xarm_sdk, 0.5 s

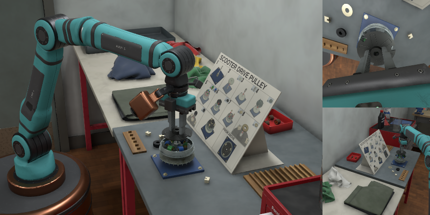R 768 -363 135, 0 0 -100, 87 -49 0, 30. Base. Camera 942 -1606 786, -16 89 -42, 98 17 -1
arm.set_servo_cartesian([767.9, -363.5, 135.2, 179.8, -0.1, 60.4])
arm.set_gripper_position(228)
base.move(0.0, 0.0, 0.0)

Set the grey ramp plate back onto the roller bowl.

arm.set_servo_cartesian([767.9, -363.9, 109.2, 179.9, -0.1, 60.9])
arm.set_gripper_position(5)
base.move(0.1, 0.3, 0.0)
